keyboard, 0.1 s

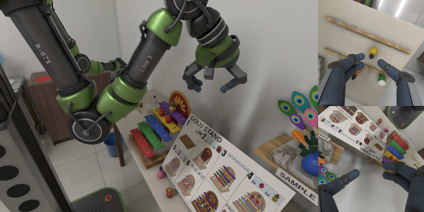R 138 194 410, 11 94 32, -94 0 33, 46, tips 0 -32 129, 12 31 130, -12 31 130. L -294 575 1167, 11 99 -12, -68 16 71, 29, tips 0 24 146, 12 -22 147, -12 -22 147. Base. Camera 666, 0 51 86, 100 1 0

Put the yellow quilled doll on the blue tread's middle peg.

L> f2
